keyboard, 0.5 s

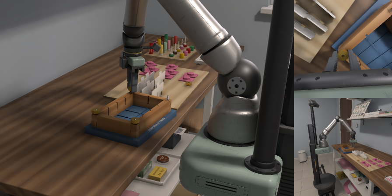R -34 555 1561, 0 100 0, 39 0 -92, 26. Base. Camera 639, 1 36 93, 100 -4 0

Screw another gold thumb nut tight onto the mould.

> e61 x26
